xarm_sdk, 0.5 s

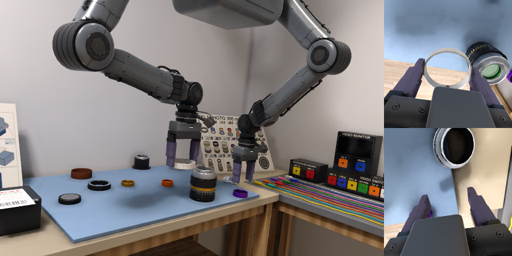R 70 -268 54, 0 0 -100, -2 -100 0, 68. L 74 45 141, 0 0 -100, -1 -100 0, 80. Base. Camera -604 655 334, 73 -68 -10, -68 -73 9
right.set_servo_cartesian([70.0, -267.8, 54.2, 179.9, -0.2, -0.9])
right.set_gripper_position(613)
left.set_servo_cartesian([73.9, 45.3, 141.3, -179.8, 0.0, -0.7])
left.set_gripper_position(728)
base.move(0.0, 0.0, 0.0)

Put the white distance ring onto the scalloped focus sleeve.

right.set_servo_cartesian([69.8, -268.1, 54.3, 179.9, -0.2, -0.9])
left.set_servo_cartesian([68.8, -47.2, 138.8, -179.8, 0.0, -0.7])
left.set_gripper_position(611)
base.move(0.0, 0.1, 0.0)
